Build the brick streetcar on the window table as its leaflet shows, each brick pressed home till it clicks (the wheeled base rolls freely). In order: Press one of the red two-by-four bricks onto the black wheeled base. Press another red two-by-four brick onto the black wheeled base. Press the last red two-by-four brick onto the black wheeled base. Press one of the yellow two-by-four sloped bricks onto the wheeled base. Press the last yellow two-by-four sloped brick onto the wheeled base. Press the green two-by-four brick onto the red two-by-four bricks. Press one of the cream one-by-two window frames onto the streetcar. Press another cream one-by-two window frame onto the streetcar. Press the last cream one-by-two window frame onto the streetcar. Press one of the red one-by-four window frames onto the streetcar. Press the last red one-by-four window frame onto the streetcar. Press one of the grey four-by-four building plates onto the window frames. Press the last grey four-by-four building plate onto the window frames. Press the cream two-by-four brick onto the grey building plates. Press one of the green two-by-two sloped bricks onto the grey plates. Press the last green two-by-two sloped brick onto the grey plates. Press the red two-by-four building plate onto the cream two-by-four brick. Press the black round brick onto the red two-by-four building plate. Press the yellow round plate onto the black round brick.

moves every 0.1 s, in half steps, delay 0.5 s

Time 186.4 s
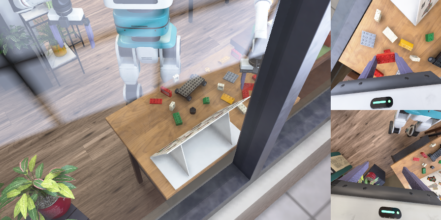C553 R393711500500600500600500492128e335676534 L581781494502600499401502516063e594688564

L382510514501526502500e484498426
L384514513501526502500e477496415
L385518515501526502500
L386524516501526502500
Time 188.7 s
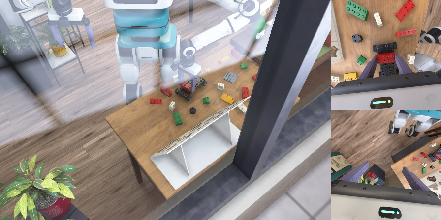C553 R393711500500600500600500492128e335676535 L512791504500600500424500565063e577692524

L499512503
L501518502
L504526502e497504495
L505532504
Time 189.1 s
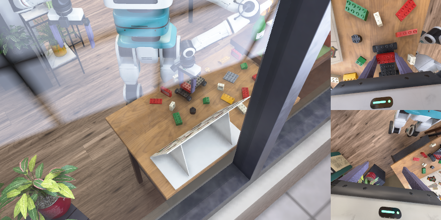C553 R393711500500600500600500492128e335676535 L512791504500600500424500565063e577692523

L506534506
L507532507
L507522507
L507512507
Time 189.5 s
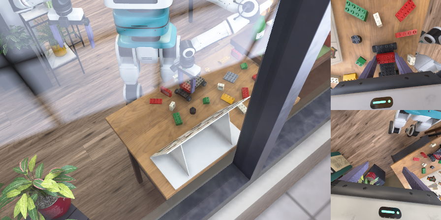C553 R393711500500600500600500492128e335676535 L511791504500600500424500565063e576692523

hold
hold
hold
L504510502
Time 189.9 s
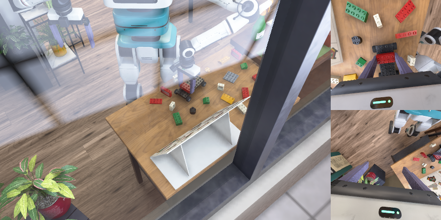C553 R393711500500600500600500492128e335676535 L511792504500600499424500565063e577692523

hold
L504502502
L504492502
L501488502
